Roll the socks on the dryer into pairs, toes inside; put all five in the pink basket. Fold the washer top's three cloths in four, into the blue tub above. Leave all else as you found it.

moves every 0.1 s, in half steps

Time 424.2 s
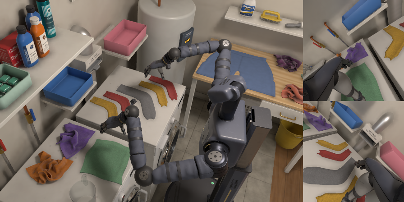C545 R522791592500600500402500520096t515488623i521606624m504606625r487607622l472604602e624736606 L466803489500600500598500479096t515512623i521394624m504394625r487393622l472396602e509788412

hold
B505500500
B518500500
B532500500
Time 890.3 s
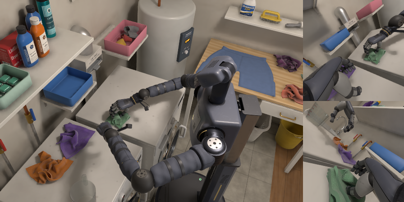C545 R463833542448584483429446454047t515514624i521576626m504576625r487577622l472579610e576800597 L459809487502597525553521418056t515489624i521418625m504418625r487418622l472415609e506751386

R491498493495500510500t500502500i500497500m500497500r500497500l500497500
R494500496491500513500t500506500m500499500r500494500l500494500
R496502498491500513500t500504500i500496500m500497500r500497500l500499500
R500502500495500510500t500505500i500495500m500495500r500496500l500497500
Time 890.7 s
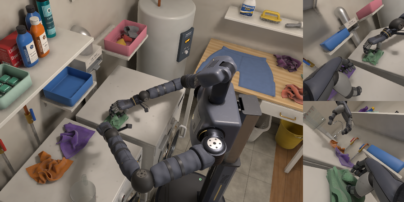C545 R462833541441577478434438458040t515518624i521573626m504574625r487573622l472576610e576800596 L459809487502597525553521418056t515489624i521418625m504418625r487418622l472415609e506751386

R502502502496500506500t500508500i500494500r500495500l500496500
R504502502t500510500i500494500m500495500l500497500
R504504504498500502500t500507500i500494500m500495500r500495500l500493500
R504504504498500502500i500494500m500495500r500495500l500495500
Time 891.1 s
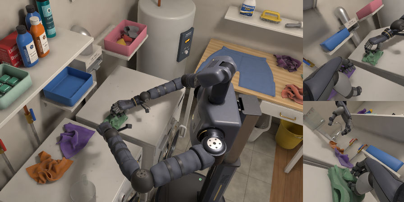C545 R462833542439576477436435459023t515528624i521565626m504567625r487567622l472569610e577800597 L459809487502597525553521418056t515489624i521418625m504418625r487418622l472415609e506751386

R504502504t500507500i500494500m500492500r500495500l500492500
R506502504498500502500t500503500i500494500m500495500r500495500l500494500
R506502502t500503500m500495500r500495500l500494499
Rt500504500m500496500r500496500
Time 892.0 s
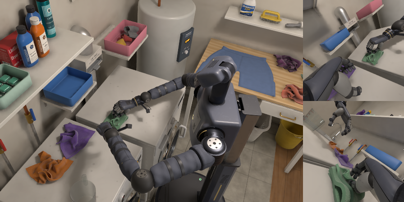C545 R463834542438575476437434459005t515537624i521556626m504557625r487553622l472554609e578799598 L459809487502597525553521418056t515489624i521418625m504418625r487418622l472415609e506751386

Rm500498499r500498500l501498500
hold
Ri500494498
Rr500499500
Rt500506498
R500498500
R498492496504504496500
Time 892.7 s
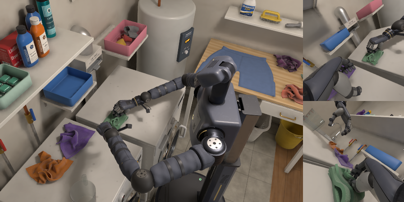C545 R463833542438575477436435459003t515537623i521555626m504556624r487550622l473552609e578799598 L459809487502597525553521418056t515489624i521418625m504418625r487418622l472415609e506751386

R494486496507506487500
R494484498509510481500
R492478499508512479500e494550448
R490480497508516477500e480542449
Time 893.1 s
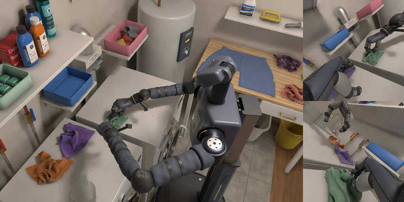C545 R462830542448584486425447461003t515537623i521555626m504555624r487550622l473552609e579808589 L459809487502597525553521418056t515489624i521418625m504418625r487418622l472415609e506751386

R486480497508518475500e467528458
R486482499508520475500e459522461
R484484499506520477500
R482488499503524480500
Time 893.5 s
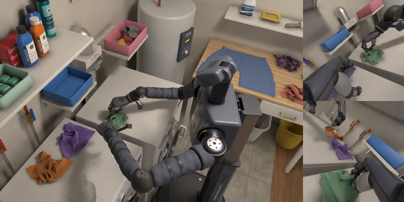C545 R459826542462593497411463472003t514537623i521555626m504555624r487550622l473552609e571814580 L459809487502597525553521418056t515489624i521418625m504418625r487418622l472415609e506751386

R482490497503526480500
R482492497501526480500
R480494499499528482500
R480498499499528482500
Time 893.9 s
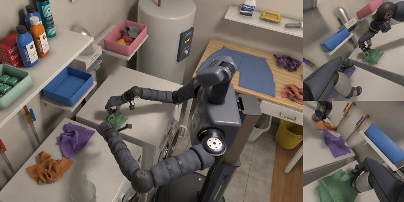C545 R455825542477597503403477492002t514537623i521554625m504555624r487550622l473552609e560815571 L459809487502597525553521418056t515489624i521418625m504418625r487418622l472415609e506751386

R480500499499528482500m500499500l500499500
R480502499497530482500
R480506499495530484500
R482510499495528484500
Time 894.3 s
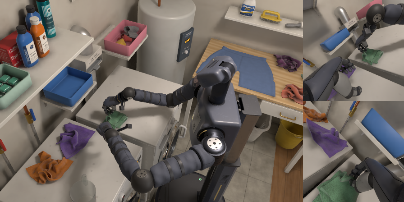C545 R451827542491599504402490515002t513537623i521554625m504555624r487550622l473551609e550815563 L459809487502597525553521418056t515489624i521418625m504418625r487418622l472415609e506751386

R482512499495528486500
R484510499493526488500
R488508501495520490500
R492504501498512494500
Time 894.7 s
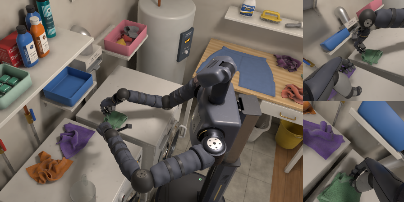C545 R448829542500600500405500532002t513537623i521554625m504555624r487550622l473551609e543813557 L459809487502597525553521418056t515489624i521418625m504418625r487418622l472415609e506751386

hold
hold
hold
R506506500500496498500
R510512499498494496500
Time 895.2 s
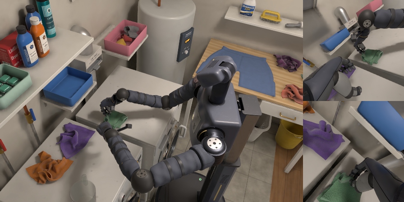C545 R449829542501600500405501532002t513537623i521554625m504555624r487550622l473551609e542813556 L459809487502597525553521418056t515489624i521418625m504418625r487418622l472415609e506751386

R510514499498494496500
R508512501500494496500
R506508502500496498500
hold
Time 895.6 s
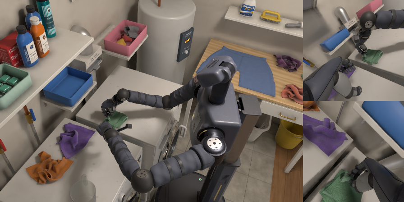C545 R451832542503600499404503528002t513537623i521554625m504555624r487550622l473551609e544813557 L459809487502597525553521418056t515489624i521418625m504418625r487418622l472415609e506751386

hold
hold
R498500500t503505499i500497499r500501500l499501501
Rt503501500i500501500m500502501r500505500l499506501
R498500500t502491501i500512500m500512501r500514501l499512501
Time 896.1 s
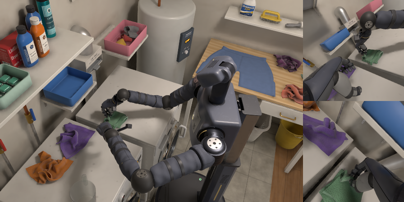C545 R450832542503600499404503528003t514537623i521555626m504556625r487553622l472555610e544813557 L459809487502597525553521418056t515489624i521418625m504418625r487418622l472415609e506751386

R496498502t502495501i500507500m500506501r500510500l500510500
R496490502500500502500t501487501i500513500m500511500r501513499l500510500
R496482502500498504500t500496500i500504500m500502500r500505499l501506499
R502474502502494506500t500490500i500510500m500510500r500510500l500512500
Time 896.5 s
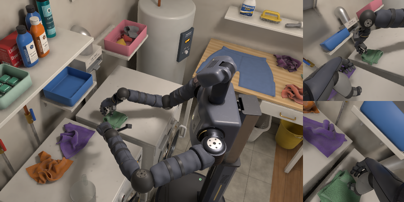C545 R449829543501600500404501527025t515527624i521567625m504566625r487566621l472567609e543813557 L459809487502597525553521418056t515489624i521418625m504418625r487418622l472415609e506751386

R508466499503488508500t500498500i500502500m500502500r500503500l501505500
R514460499501482508500t500491500i500509500m500510500r500510500l500511500
R518456501501478508500t500497500i500502500m500502500r500503500l500503499
R516462503500480506500t500490500i500510500m500510500r500510500l500510499
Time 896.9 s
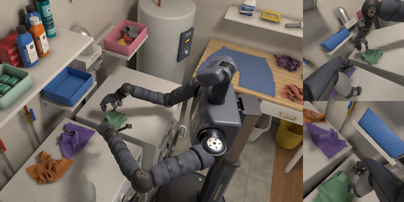C545 R452820543495600501401495513039t515520624i521574626m504574625r487574622l472577609e545812562 L459809487502597525553521418056t515489624i521418625m504418625r487418622l472415609e506751386

R512472501500484506500t500491500i500509500m500508500r500508500
R506486500500490504500l501505500
Rl500503500
R500498500
Rr500501500
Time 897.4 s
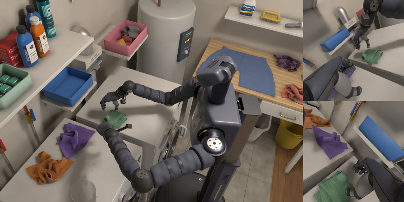C545 R453818543493600500401493507056t515511624i521582626m503582625r487582622l473584609e546812564 L459809487502597525553521418056t515489624i521418625m504418625r487418622l472415609e506751386

hold
R500500500
R500500500500496500500t500499500m501501500r500501500l500501500
R502502500500488500500
R506502500500480498500t500498500i500502500m500502500r500502500l500502500
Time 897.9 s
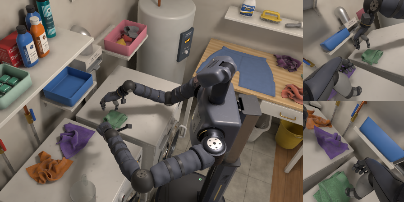C545 R453818543493600500400493503057t515511624i521583626m504583625r487583621l472585609e546812565 L459809487502597525553521418056t515489624i521418625m504418625r487418622l472415609e506751386

R508502501500474498500
R508502499500470500500t500498500m500502500r500502500
R508502499500468498500l500501500
R508502499500466498500i500502500m500502500
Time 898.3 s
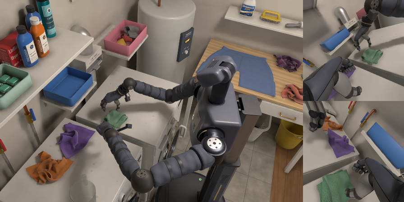C545 R455818543494600499402494481061t515509624i521584626m504585625r487585621l472587609e548810569 L459809487502597525553521418056t515489624i521418625m504418625r487418622l472415609e506751386

R508502501500466500500t500499500r500501500
R508502501500466498500t500498500r500502500l500501500
R508502499500466498500m500501500r500501500l501500500
R508504499500466498500i499501500m500501500r500501500l500502500
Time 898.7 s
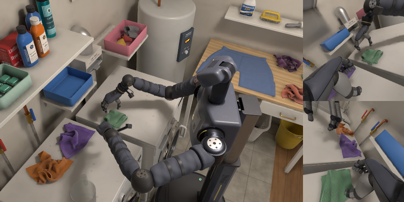C545 R457819543496600498411495455064t515507624i522586626m504586625r487587621l472588609e548808574 L459809487502597525553521418056t515489624i521418625m504418625r487418622l472415609e506751386

R510504499500466498500m500501500
R508504499500466500500t500499500i500502500m500502500r500502500
R508504499502466500500
R508504499502466498500t500498500m500502500l500501500
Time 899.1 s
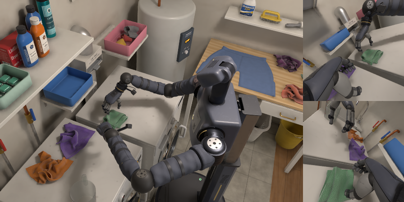C545 R459820542497600498426496433066t515507624i521588626m504588625r487588622l472590609e547805576 L459809487502597525553521418056t515489624i521418625m504418625r487418622l472415609e506751386

R508504499500466498500i500501500
R508506499500468500500t500498500i500502500m500501500r500502500l500501500
R508508499502468500500m500501500
R508506499502470498500t500498500i500502500m500502500r500502500l500502499
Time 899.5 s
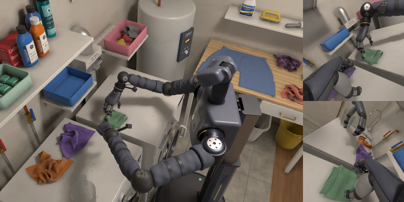C545 R461821542498600498445498416070t515505624i521589626m504589625r487590622l472591609e544802578 L459809487502597525553521418056t515489624i521418625m504418625r487418622l472415609e506751386

R506508500500476498500
R506510500500482500500t500498500i500501500m500502500r500502500l500502499
R504512500500488500500i500501500
R502516500500494500500l501500500
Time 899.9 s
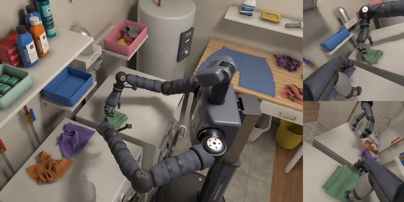C545 R462823542499600498458498409073t515503624i521591626m504591625r487592622l472593608e543801577 L459809487502597525553521418056t515489624i521418625m504418625r487418622l472415609e506751386

R500526498
R500534500
R500540500
R502540500l500501500
